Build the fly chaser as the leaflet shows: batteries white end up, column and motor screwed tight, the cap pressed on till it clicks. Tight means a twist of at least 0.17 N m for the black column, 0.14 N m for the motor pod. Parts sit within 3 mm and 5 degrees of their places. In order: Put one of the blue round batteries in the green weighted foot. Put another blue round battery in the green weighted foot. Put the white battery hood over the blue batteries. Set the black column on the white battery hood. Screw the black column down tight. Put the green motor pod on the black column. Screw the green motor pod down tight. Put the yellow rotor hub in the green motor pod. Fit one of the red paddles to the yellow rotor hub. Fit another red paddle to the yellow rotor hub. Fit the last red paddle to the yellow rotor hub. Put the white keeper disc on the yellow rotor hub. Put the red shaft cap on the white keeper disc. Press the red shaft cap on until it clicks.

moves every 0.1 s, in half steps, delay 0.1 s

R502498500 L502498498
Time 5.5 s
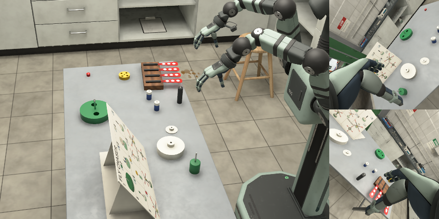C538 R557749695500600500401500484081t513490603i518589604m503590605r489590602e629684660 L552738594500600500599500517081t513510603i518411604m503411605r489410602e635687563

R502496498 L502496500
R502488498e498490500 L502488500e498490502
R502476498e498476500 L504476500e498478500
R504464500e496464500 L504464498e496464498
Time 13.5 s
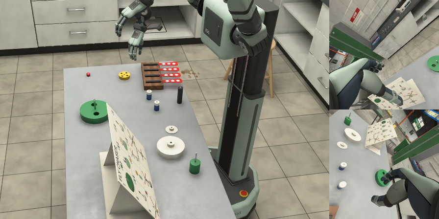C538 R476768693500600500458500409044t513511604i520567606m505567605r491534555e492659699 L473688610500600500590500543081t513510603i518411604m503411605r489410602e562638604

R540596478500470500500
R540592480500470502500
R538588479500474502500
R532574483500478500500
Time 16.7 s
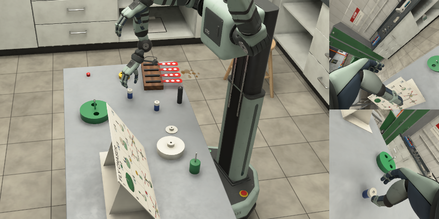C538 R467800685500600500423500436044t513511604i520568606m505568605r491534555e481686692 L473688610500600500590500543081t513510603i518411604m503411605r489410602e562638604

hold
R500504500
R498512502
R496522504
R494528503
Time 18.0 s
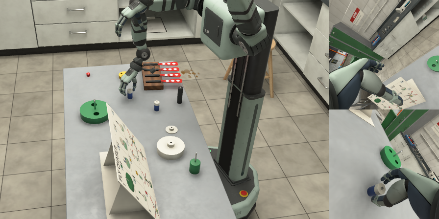C538 R465812686499600500423499437044t513511604i520568606m505568605r491534555e479698694 L473688610500600500590500543081t513510603i518411604m503411605r489410602e562638604

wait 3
Rt500504500i500496500m500496500
Rt500505500i500495500m500495500
Rt500505500i500495500m500495500
Rt500504500i500495500m500495500
Rt500504500i500494500m500495500
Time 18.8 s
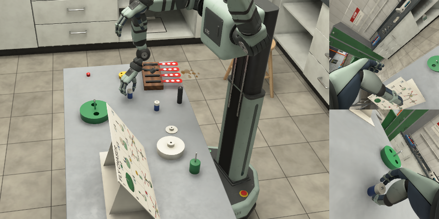C538 R465813686499600500423499437036t513515605i520563606m505564605r491534555e479698694 L473688610500600500590500543081t513510603i518411604m503411605r489410602e562638604

Rt500504500i500494500m500495500
Rt500504500i500494500m500495500
Rt500505500i500494500m500495500
Rt500505500i500494500m500495500
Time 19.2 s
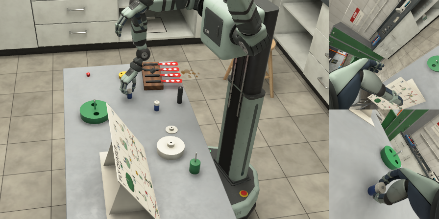C538 R465813686499600500423499437026t513519605i520557606m505558605r491534555e479698694 L473688610500600500590500543081t513510603i518411604m503411605r489410602e562638604

Rt499500500i500499500m500495500
Rm500495500
Ri500500499m500494500
Rt501506499i500495499m500499499
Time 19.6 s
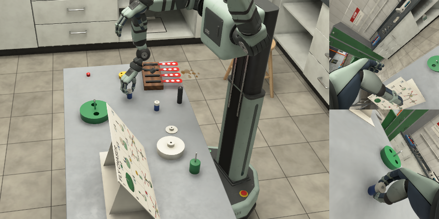C538 R465813686499600500423499437022t512519605i520555606m505552606r491534555e479698694 L473688610500600500590500543081t513510603i518411604m503411605r489410602e562638604

Rt501512498i500493499m500498499r500500499
Rm500499498r500500497
Rm500497498
R502496500i499494498
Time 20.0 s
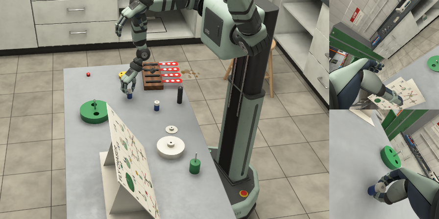C538 R465813686499600500423499437020t512520605i521553606m505552606r491534554e479698694 L473688610500600500590500543081t513510603i518411604m503411605r489410602e562638604

R502494500r500500498
R502488500t502510498r500500498
R502482500
R500474496r500500498
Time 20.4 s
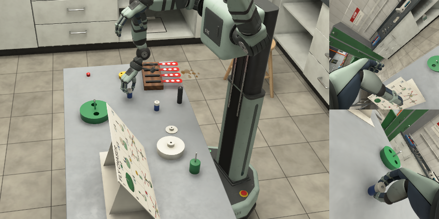C538 R465811686500600500423499437019t512521605i521553606m505552605r491534551e479697694 L473688610500600500590500543081t513510603i518411604m503411605r489410602e562638604

R501470490t502511497i498493498r500500498
R498468478500498500500t502512497
R497472462t502513497i498492498m500496499r500501498
R493474441i498491497e526468456
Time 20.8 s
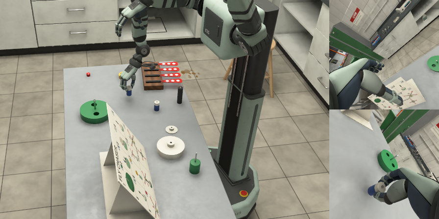C538 R464805683499600500423499436019t513521605i520554606m505552605r491534549e480692692 L473688610500600500590500543081t513510603i518411604m503411605r489410602e562638604

R489476421500498500500
R484478408502496500500r500501499
R478480408502496500500
R466480415500496500500
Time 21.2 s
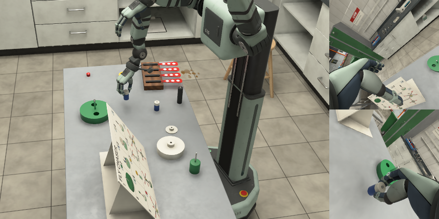C538 R462801666500600500424500435019t513521605i520553606m505551605r491535548e487685683 L473688610500600500590500543081t513510603i518411604m503411605r489410602e562638604

R453480423
R440482436500496500500
R427482447
R417482458500496500500
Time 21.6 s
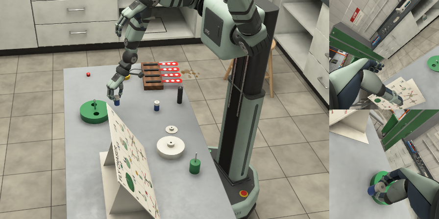C538 R451797651500600500426500433019t513521605i520553606m505551605r491536547e490684678 L473688610500600500590500543081t513510603i518411604m503411605r489410602e562638604

R413484466
R420488475500496502500
R436494480
R457502486
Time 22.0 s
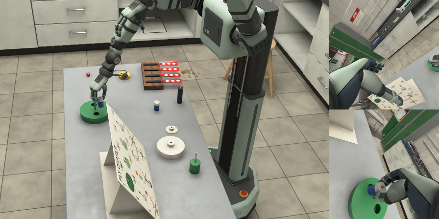C538 R435795644500600501427500431019t513521605i520553606m505551605r491536547e487689680 L473688610500600500590500543081t513510603i518411604m503411605r489410602e562638604

R475510492
R488514497
R496514500
R502512500
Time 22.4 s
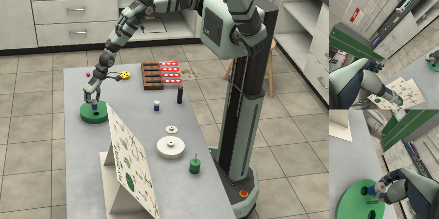C538 R428797642500600500428500431019t513521605i520553606m505551605r491536547e485695682 L473688610500600500590500543081t513510603i518411604m503411605r489410602e562638604

R502508500
R502504500
hold
hold
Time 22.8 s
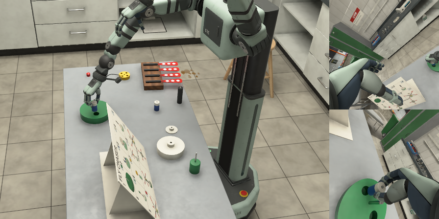C538 R428799642500600500428500431019t513521605i520553606m505551605r491536547e485698682 L473688610500600500590500543081t513510603i518411604m503411605r489410602e562638604

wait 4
R504498500
hold
hold
R504500500498500500500
R506504499
R510510499496500500500
R510512497
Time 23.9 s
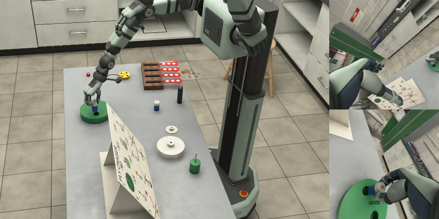C538 R428800642500600500428500431019t513521605i520553606m505551605r491536547e485698682 L473688610500600500590500543081t513510603i518411604m503411605r489410602e562638604

R510514499
R508512499498500500500
R504510500
R502508502
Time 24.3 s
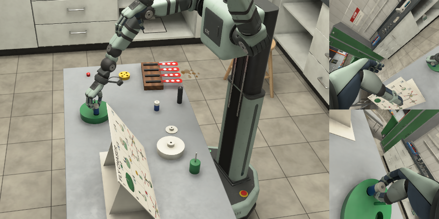C538 R430803641500600498428498431019t513521605i520553606m505551605r491536547e485701682 L473688610500600500590500543081t513510603i518411604m503411605r489410602e562638604

R502506502
R502504500
hold
hold
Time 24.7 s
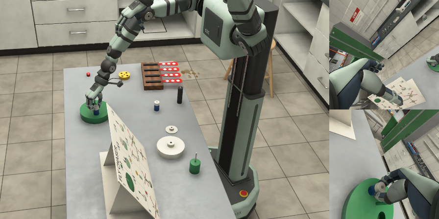C538 R429805641500600497428498431019t513521605i520553606m505551605r491536547e485702682 L473688610500600500590500543081t513510603i518411604m503411605r489410602e562638604

Rm500497499
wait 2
R504500502
R504506502
R502514502
R502518500
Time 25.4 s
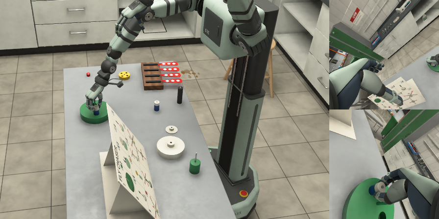C538 R430806641500600497428498431019t513521605i520553606m505551605r491536547e485703682 L473688610500600500590500543081t513510603i518411604m503411605r489410602e562638604

R504518500
R502512500
R502508500
hold
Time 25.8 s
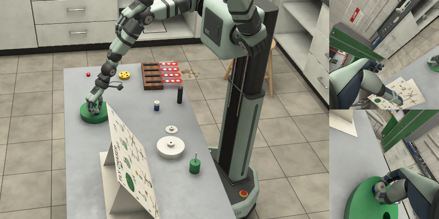C538 R430809641500600497428498431019t513521605i520553606m505551605r491536547e485707683 L473688610500600500590500543081t513510603i518411604m503411605r489410602e562638604

R504500502
hold
hold
R502498500
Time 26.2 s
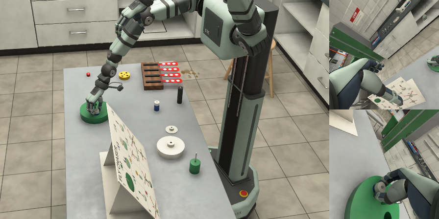C538 R430810641500600497428498431019t513521605i520553606m505551605r491536547e485708683 L473688610500600500590500543081t513510603i518411604m503411605r489410602e562638604

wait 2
Rt501510498i499493498m500498500
Rt500503500i500498500m500499500
Rt500499500i500501500m500501500
hold
